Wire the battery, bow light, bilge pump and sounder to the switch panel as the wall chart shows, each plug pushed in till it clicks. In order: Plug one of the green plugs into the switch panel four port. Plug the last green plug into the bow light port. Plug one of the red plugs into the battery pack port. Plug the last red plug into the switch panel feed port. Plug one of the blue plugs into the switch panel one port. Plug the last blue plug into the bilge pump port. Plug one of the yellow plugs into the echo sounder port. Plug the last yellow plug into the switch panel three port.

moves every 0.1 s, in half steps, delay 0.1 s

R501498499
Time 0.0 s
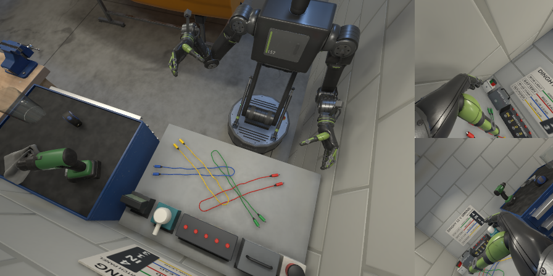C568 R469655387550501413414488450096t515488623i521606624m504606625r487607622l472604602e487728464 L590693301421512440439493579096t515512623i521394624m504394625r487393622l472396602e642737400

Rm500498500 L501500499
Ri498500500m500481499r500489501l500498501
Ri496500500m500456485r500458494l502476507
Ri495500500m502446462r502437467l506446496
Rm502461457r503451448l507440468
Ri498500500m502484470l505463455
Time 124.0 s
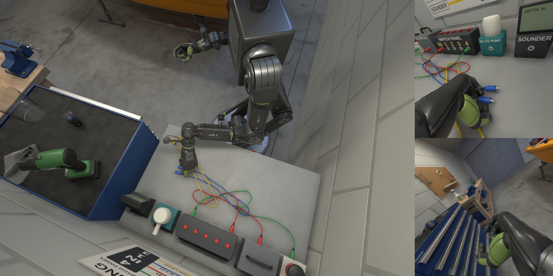C568 R443705444440528425423502563015t517525607i517568607m506544574r490540566l479539559e564697484 L450743301463592488469500595009t518470606i518436608m506456575r490460566l479461560e536711335

L500504500i501505500
Lt499503500i500505500
Lt500494497i501507496m500500498r500500499l500500499
Lt501486493i502513492m500500497r500500497l500500497
Lt502480490i504517489m500500497
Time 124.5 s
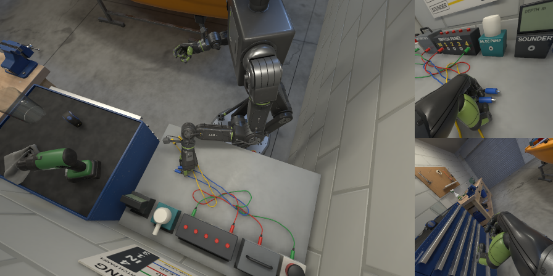C568 R443705444440528425423502563015t517525607i517568607m506544574r490540566l479539559e564697484 L450743301463592488468500595004t518468605i518442607m506456573r490460565l479461559e536711335

Lt502482491m500500497r500500497l501500497
Lm500500497r500500497l501499497
Lt501482490i503516491m500500497
L500500503i503517491m500500497r500500497l500500498
Lm500500497l500500498
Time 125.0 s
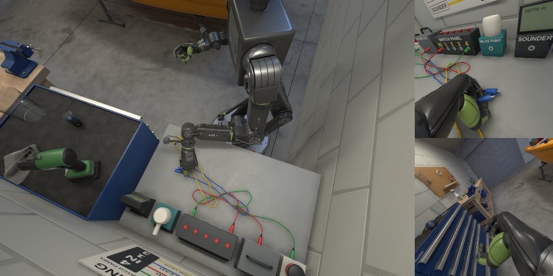C568 R443705444440528425423502563015t517525607i517568607m506544574r490540566l479539559e564697484 L450743301463592488468500595001t518465606i519442606m506456569r490460561l479460554e536711335

Lt502482489i503518490m500500497r500499497l500499498
hold
Li503518489m500500497r500499498l500499499
hold
hold
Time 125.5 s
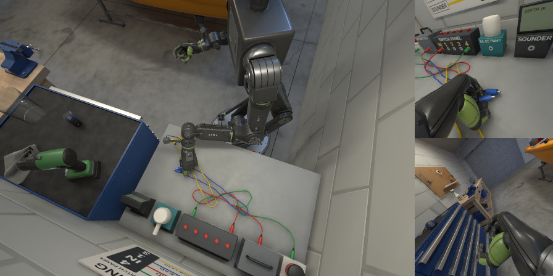C568 R443705444440528425423502563015t517525607i517568607m506544574r490540566l479539559e564697484 L450743301463592488469500595001t518465606i519443607m506456564r490459557l478459552e536711335

L500478503t502481488m500499499r499499499l500499499
L503456500500498500500
L516444485493492501500t501483489i503517490r500499499
L532444473487484501500t501487493i502513494m500499499r500499499e508496485
L548460461484478501500t501491495i502510495l500500499
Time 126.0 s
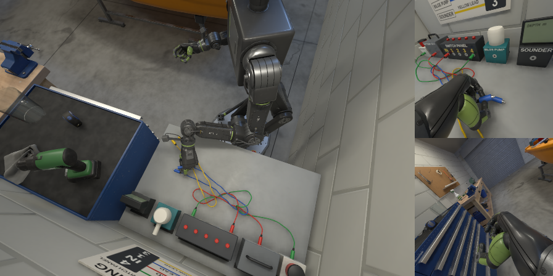C568 R443706444440528425423502563015t517525607i517568607m506544574r490540566l479539559e564697484 L453734299463591483465503594001t518465606i519443607m506455563r490458556l478458551e536711334

L559474451482472501500t501488494i501512494
L564482446482470498500t501489494i499511494e522504518
L564486446483470496500t501490494i497510494e517506525
L567492446485468495500m500500501l501500501e513504518
L570496441486466494500t502491495i499509495e508502514
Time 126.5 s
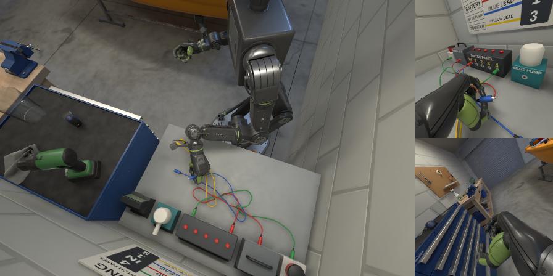C568 R443705444440528425423502563015t517525607i517568607m506544574r490540566l479539559e564697484 L470728284472587460442517579002t518466606i519443608m506454562r490457555l478458550e541711335

L570500438488466492500e505500506
L569504439492466491500t501489494e503498492
L568508438495466491500t500490495e499498487
L569512436496466490500e484502501
L568516438500466489500t500489495i502510495e479500498
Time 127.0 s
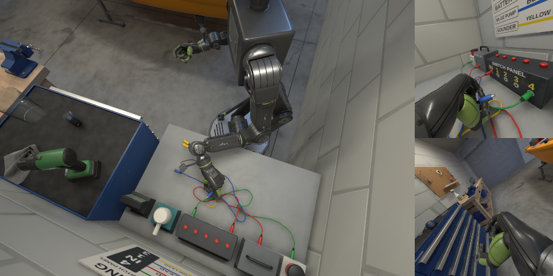C568 R443705444440528425423502563015t517525607i517568607m506544574r490540566l479539559e564697484 L490729266493585448421528555002t519466606i518443607m506454563r490457556l478458551e543711335

L563518442503468489500e479496484
L553514448502474490500t500487494i502511494e474498489
L541514462503480492500t501485492i503513492e475502496
L522508480503488494500t501484491i503515491e485500495
Lt501485491i503514491
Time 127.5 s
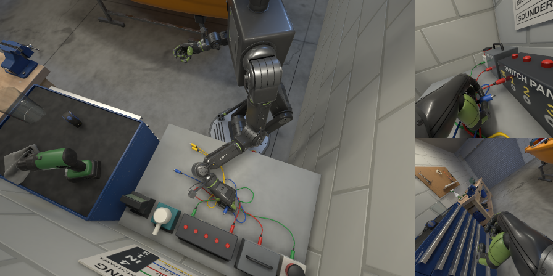C568 R443706444440529425423502563015t517525607i517568607m506544574r490540566l479539559e564697484 L506734252514586451412534535002t518465606i518443608m506454563r490457556l478458551e537711334

Lt500490494i502510494m500500499r500499499l500500499
Lt500491495i501509495
hold
Ll500500501
hold
L500498503
hold
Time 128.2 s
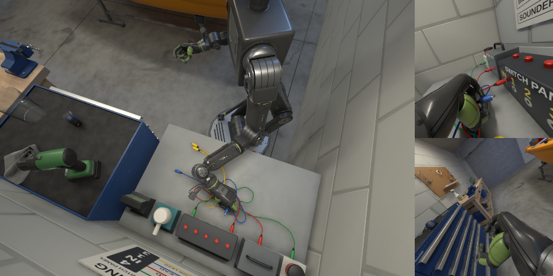C568 R443705444440528425423502563015t517525607i517568607m506544574r490540566l479539559e564697484 L506734252514586451412534534002t518466606i518443608m506454562r490456555l478458551e536711333

L499498501
hold
hold
hold
hold
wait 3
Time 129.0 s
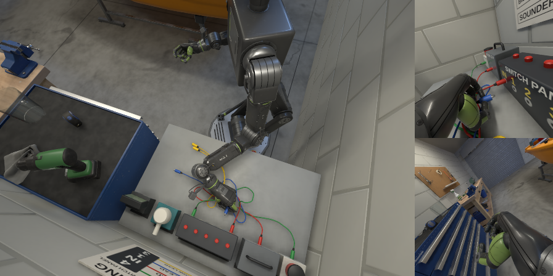C568 R443705444440528425423502563015t517525607i517568607m506544574r490540566l479539559e564697484 L506734252514586451412534534002t518466606i518443607m506454562r490456555l478458551e536711333

hold
hold
L495500488501496499500e476500500
L491502476504490499500e451496494
L484504465509486498500e443490477
L482504460509486498500
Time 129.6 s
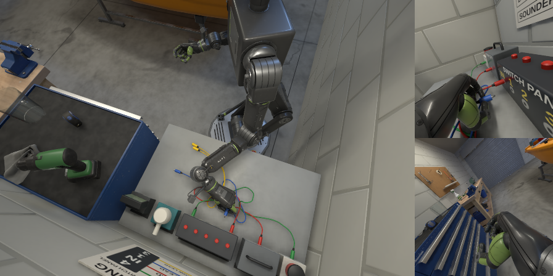C568 R443705444440528425423502563015t517525607i517568607m506544574r490540566l479539559e564697484 L505734250517587453411534531002t518466606i518443608m506454562r490456555l478458551e531710333

L486502464504490499500
L490498471503496500500t500489494i502511494m500501501r500501501
L494496481t500487493i502513492
L493496490500500500500t500491496i502509495
L495496494
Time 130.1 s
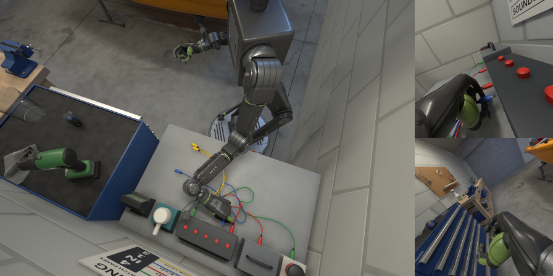C568 R443705444440529425423502563015t517525607i517568607m506544574r490540566l479539559e564697484 L502735241521589459410533526002t517466606i519443608m506455562r490457556l478458551e521707325

L496496496
L495496494t502489494i501511494
L495498494t503487493i502513492
L496498493t504485492i503514491
Lt504483491i503516490
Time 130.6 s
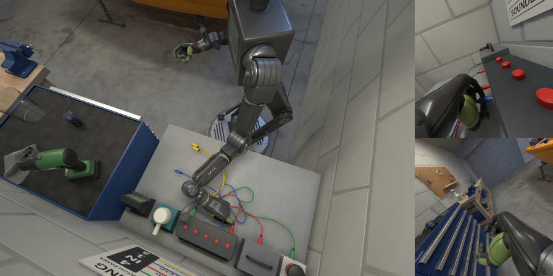C568 R443705444440528425423502563015t517525607i517568607m506544574r490540566l479539559e564697484 L501735240521589459410534526001t515466606i519443608m506455563r490457556l478458551e520706324

Lt505481489i504517488
Li504518487
hold
hold
L504498504
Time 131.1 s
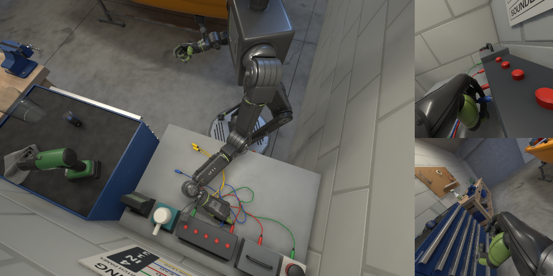C568 R443705444440528425423502563015t517525607i517568607m506544574r490540566l479539559e564697484 L501735240521589459410534526001t515465606i519443608m506455563r490457556l478458551e520706324

L509500510
L507502507t504482490i503516489
L500498497t502487493i502513492m500499499r500499499l501500499
L496496493t502492496i502509495
L496496496
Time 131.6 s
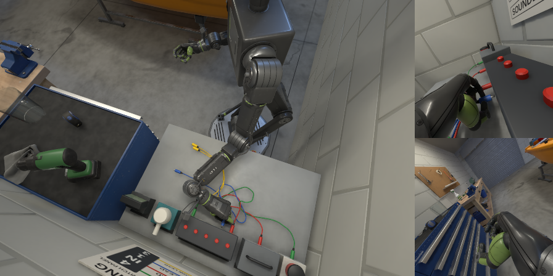C568 R443705444440529425423502563015t517525607i517568607m506544574r490540566l479539559e564697484 L502735240521589459410534526001t517465606i520443608m506455562r490457556l478458551e521706324

L494496497t502490495
L495498494t502488494i500511493m500500501l500500501
Lt502486493i500513492r500500501
Lt503484491i500515490
Lt504483490i500516489
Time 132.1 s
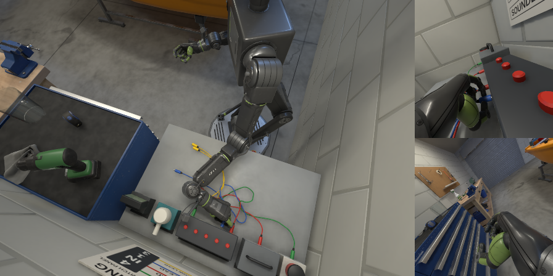C568 R443705444440528425423502563015t517525607i517568607m506544574r490540566l479539559e564697484 L502735239521589459409534526001t517465606i522443608m506454562r490456555l478458551e520706323

Lt505481489i503518488
hold
hold
L497498497t504481489
hold
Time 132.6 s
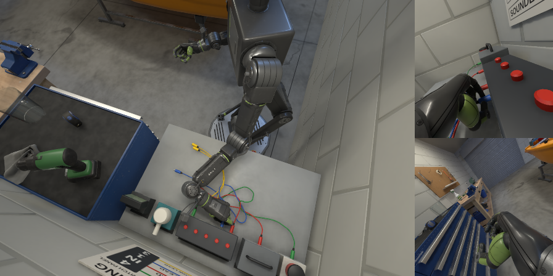C568 R443705444440528425423502563015t517525607i517568607m506544574r490540566l479539559e564697484 L501735239521589459410534526001t517465606i519444607m506454563r490456556l478458551e520706323

L497498497
hold
hold
L493498493
L491498487
L491498484
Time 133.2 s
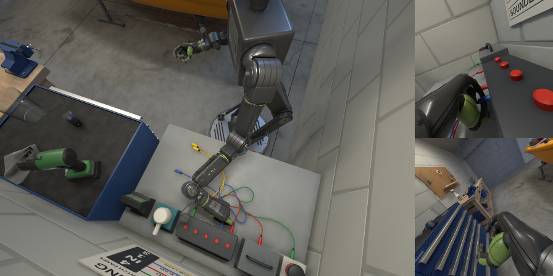C568 R443705444440528425423502563015t517525607i517568607m506544574r490540566l479539559e564697484 L501735239521589459409534526001t516465606i519443608m506454563r490456556l478458551e519706323

L491498481
L491498481
L492498486
hold
hold
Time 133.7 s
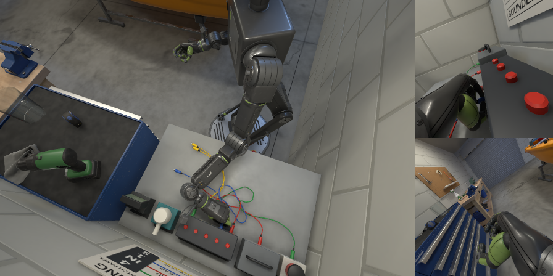C568 R443705444440528425423502563015t517525607i517568607m506544574r490540566l479539559e564697484 L500735238521589459409534526001t515465605i518443607m506454563r490456556l478458551e518705322

L496500493
L499500499
L501500504
L502500509
L502500509
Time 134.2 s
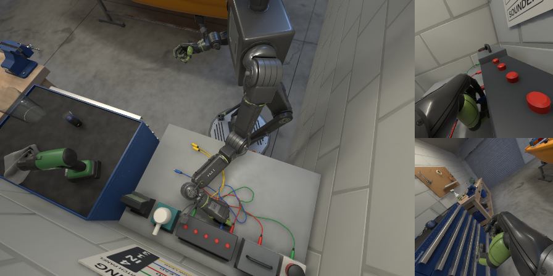C568 R443705444440528425423502563015t517525607i517568607m506544574r490540566l479539559e564697484 L500735238521589459409533526001t517465606i519443607m506454563r490456556l478458551e519705322

Lt503483491i504517488
Lt503481490i504518487
hold
Lt502486493i503514491
Lt501495498i501505497
Lt500501500i500499500
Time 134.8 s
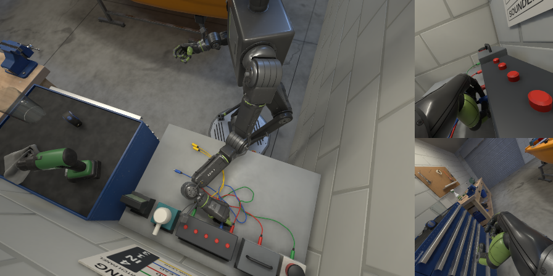C568 R443705443440529425423502563015t517525607i517568607m506544574r490540566l479539559e564697484 L500735238521589459410533526002t518466606i519443608m506454563r490456556l478458551e519705323

Lt500503500i500497500
Lt499505500i499496500
Lt499510500i498489499m500501505r500502503l501502502
Lt499508501i498491500m500501506r500501503l500501503
Lt499503500i499495500m500500506r500501505l501502505
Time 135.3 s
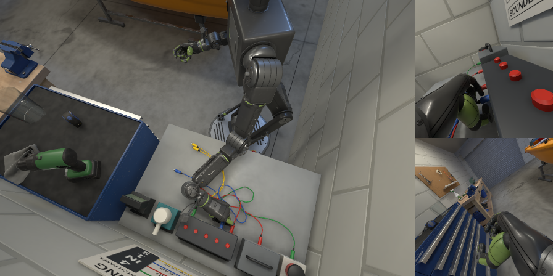C568 R443705444440529425423502563015t517525607i517568607m506544574r490540566l479539559e564697484 L501735239521589459409534526014t517474606i517434607m506455566r490458558l478459552e519706323

L499494501t500499500m500500506r500501503
L495478510m500501505l500500502
L491458519500504500500t500499500m500501504r500502504l500500502
L494446535499516501500
L501442548498526504500
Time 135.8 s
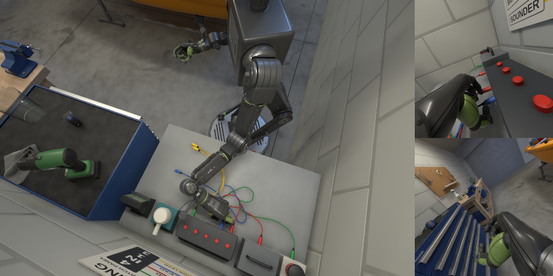C568 R443705444440529425423502563015t517525607i517568607m506544574r490540566l479539559e564697484 L499729241520589458410533529016t517475607i517432608m506456574r490460563l478460557e519706324

L497456549497532506500r500500502l500500502
L487474545495534510500
L480490540494534514500
L475498534495532515500
L472502531495532515500l501500500
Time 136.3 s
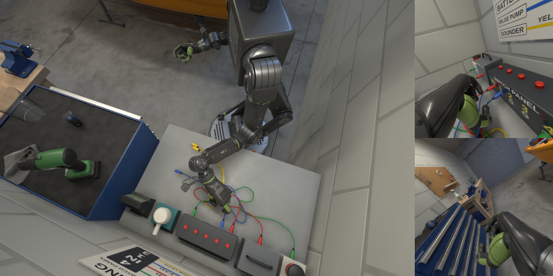C568 R443705444440528425423502563015t517525607i517568607m506544574r490540566l479539559e564697484 L496721253497588452421527554015t517474607i517432608m506456574r490460566l478461559e533711335

L472502531496534517500e565498511
L472504534496534517500e581488488
L470504533498534515500e580482478
L469506534499536514500e566484488
L469506534501536513500e554488502
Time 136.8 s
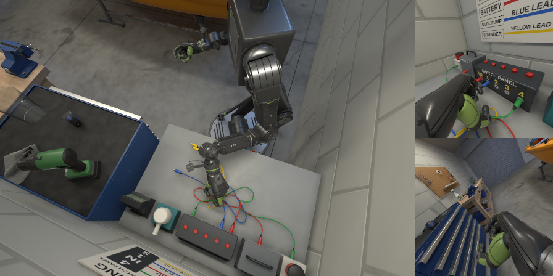C568 R443705444440528425423502563015t517525607i517568607m506544574r490540566l479539559e564697484 L487722262469584455438519576015t517474607i517432608m506456574r490460566l479461559e551710337

L468506533502536511500e546488506
L468504533501536510500e544486503
L466506534501536510500e541484497
L465508533502536509500e532488503
L466506531504536507500e528488498
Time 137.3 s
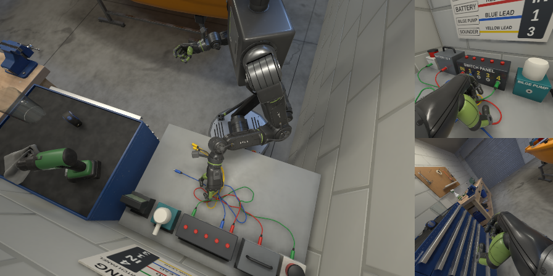C568 R443705444440528425423502563015t517525607i517568607m506544574r490540566l479539559e564697484 L477724272448580470466513593015t517474607i517432608m506456574r490460566l479461559e564706337

L465506533504536507500e530484486
L465508533505536506500
L465510533507538505500
L463508531507538505500
L463508531506536503500
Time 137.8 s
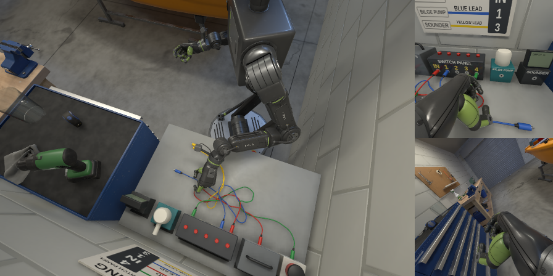C568 R443705444440528425423502563015t517525607i517568607m506544574r490540566l479539559e564697484 L467727282437577495500507600015t517474607i517432608m506456574r490460566l479461559e571702332

L462508532506536500500
L463510534507536499500
L468508530508534500500e498466436
L472506523507528499500e495468442
L482504513504516499500e494482467
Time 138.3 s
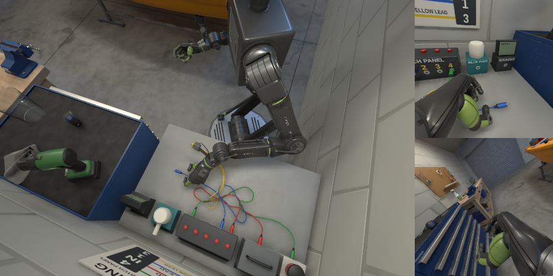C568 R443705444440528425423502563015t517525607i517568607m506544574r490540566l479539559e564697484 L458729291438576520532501595015t517474607i517432608m506456574r490460566l479461559e572695318

Le499494490
hold
hold
L487504504496500493500t500498499i500502499
L476512509492500483500t501493498i501506498m500500498r500499498l500500498
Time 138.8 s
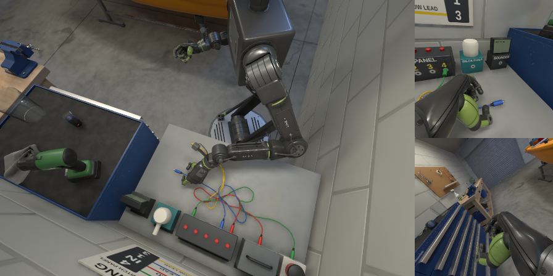C568 R443705444440528425423502563015t517525607i517568607m506544574r490540566l479539559e564697484 L456730293440577524536500593015t517474607i517432608m506456574r490460566l479461559e571692314

L464522511488500475500t500497499i500502499m499500500r500499500l500501500
L457528512487502471500t501493498i501506498m500500498r500500498l500500499
L460532513488502473500t500501500i500501500m500500501r500500501l500500501e428518484
L468536510491500478500t501497499i501505499m500500498r500500498l500499499e442514493
L480536508496500487500t499504502i499497502m500500502r500500501l500500501
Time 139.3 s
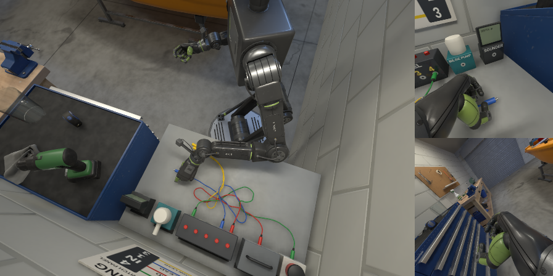C568 R443706444440529426423502563015t517525607i517568607m506544574r490540566l479539559e564697484 L447738295460590515537501593006t518468605i518437606m506457573r491460565l479461559e555698310

L490530507
L497518503m500500502
Lt500501500
Lt500501501
Lt500502501
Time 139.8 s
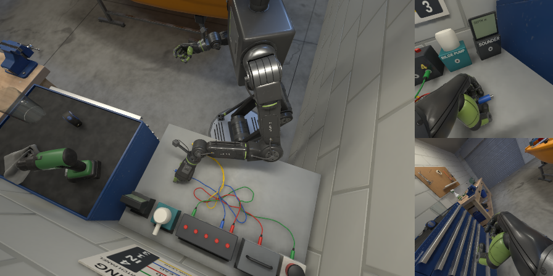C568 R443705444440528425423502563015t517525607i517568607m506544574r490540566l479539559e564697484 L446743296463592515537500593010t518471606i518435607m506457574r491460566l479461559e550700312

Lt500496501i501504500
hold
Li501505500
Li500505500
Lt499498500i500505500
L500502500t500501500i499500500
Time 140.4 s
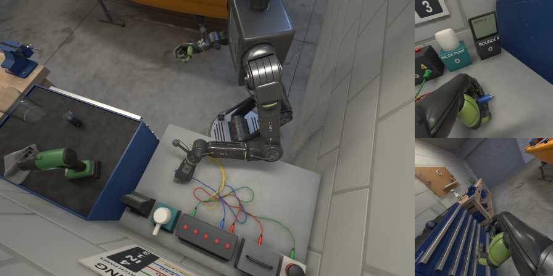C568 R443705444440528425423502563015t517525607i517568607m506544574r490540566l479539559e564697484 L446743296463592515537500593004t518467606i518441608m506457574r491460566l479461559e550700312

L500500500t500495497i501506497m500500498r500500499l500500499
Lt501487493i503512492m500500497r500500497l500500497
Lt501485492i503514491m500500497l501500497
Lt501490495i501510494m500500497r500500497
Lt501494497i498506497m500500497r499500497l501499498
